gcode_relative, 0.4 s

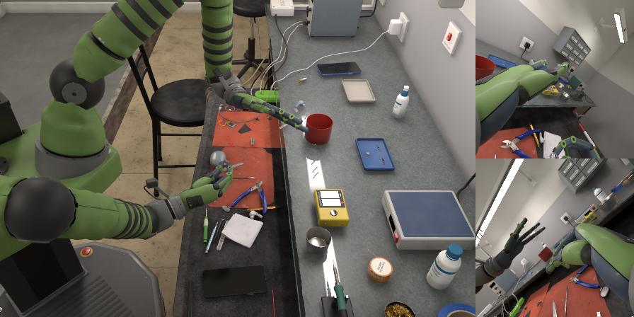R 315 453 125, -33 94 -5, 90 33 29, 0, tips 17 34 146, 16 54 144, 7 34 75. L 353 519 203, 63 -70 -35, -78 -60 -18, 55, tips 79 -102 100, 37 -166 107, 6 -179 113. Camera 909 -84 895, -52 52 -68, 71 71 0

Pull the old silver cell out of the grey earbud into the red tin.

T1 G91 G1 X15.2 Y-3.7 Z19.5 A0.3 B-2.7 C0.0 S0.0
T2 G91 G1 X1.2 Y-3.4 Z18.9 A-16.2 B-3.5 C0.6 S54.5
